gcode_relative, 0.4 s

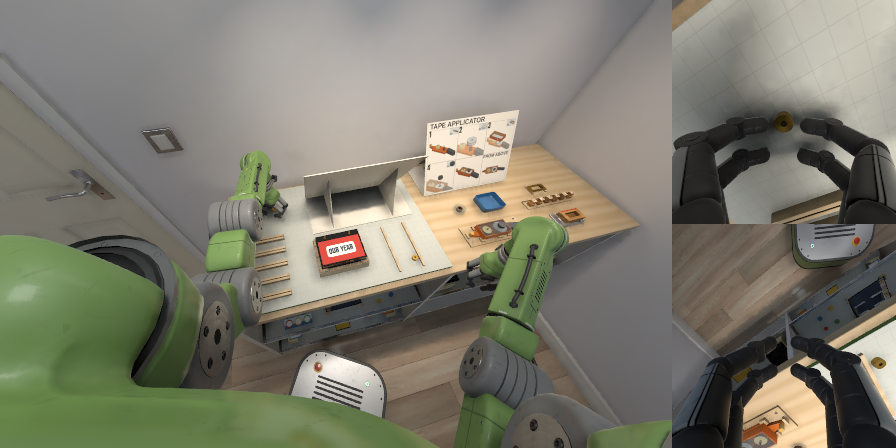R 471 -325 93, 0 0 -100, 6 100 0, 15, tips 19 -15 146, 18 16 147, -18 15 147, -18 -16 146. L 586 435 17, -1 0 -100, 1 -100 0, 30, tips 19 23 131, 18 -23 131, -18 -22 131, -18 23 131. Base. Head 16 54. Camera 104 21 751, 56 16 -81, 28 -96 0

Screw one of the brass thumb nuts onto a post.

T2 G91 G1 X-0.3 Y0.3 Z-5.9 A0.0 B0.0 C0.0 S29.6
